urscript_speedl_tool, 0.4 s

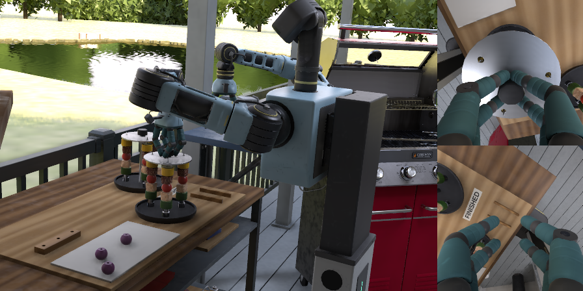R 35 356 1883, 0 100 0, 100 0 9, 27, tips 19 -22 131, 19 22 131, -19 22 131, -19 -22 131. L -129 427 1627, 1 100 0, -73 1 68, 0, tips 20 8 128, 19 -8 131, -19 -13 129, -19 14 130. Base. Camera 639, 1 24 97, 100 -6 0

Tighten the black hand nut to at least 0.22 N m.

speedl(in_tool([0.000, 0.000, 0.000, 0.00, 0.00, 0.00]), a=5) # right
rq_move(193) # right
set_thumb([0.000, 0.000, 0.000]) # right
set_index([0.000, 0.000, 0.000]) # right
set_middle([0.000, 0.000, 0.000]) # right
set_ring([0.000, 0.000, 0.000]) # right
speedl(in_tool([0.001, 0.001, 0.001, 0.01, 0.02, 1.97]), a=5) # left
rq_move(255) # left
set_thumb([0.000, 0.000, 0.000]) # left
set_index([0.000, 0.000, 0.000]) # left
set_middle([0.000, 0.000, 0.000]) # left
set_ring([0.000, 0.000, 0.000]) # left
set_base([0.000, 0.000, 0.000])
